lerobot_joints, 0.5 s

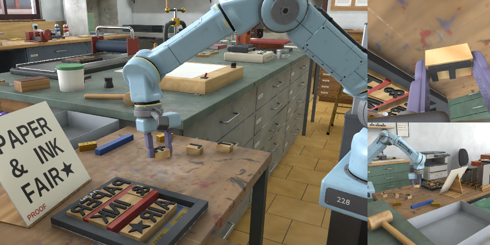R joints 37 47 -19 79 3 74 21, 474 -422 64, 4 14 -99, -97 25 0, 41. Torso joints 490. Base. Camera 1044 132 388, -74 -60 -30, -63 78 0
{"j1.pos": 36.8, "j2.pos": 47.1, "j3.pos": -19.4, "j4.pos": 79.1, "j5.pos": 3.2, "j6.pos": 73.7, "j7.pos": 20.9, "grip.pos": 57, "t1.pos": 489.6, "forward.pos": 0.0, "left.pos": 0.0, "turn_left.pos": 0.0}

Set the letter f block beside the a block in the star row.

{"j1.pos": 15.5, "j2.pos": 46.0, "j3.pos": -34.5, "j4.pos": 87.8, "j5.pos": 21.9, "j6.pos": 64.0, "j7.pos": 75.0, "grip.pos": 49, "t1.pos": 489.6, "forward.pos": -0.1, "left.pos": 0.0, "turn_left.pos": 0.0}
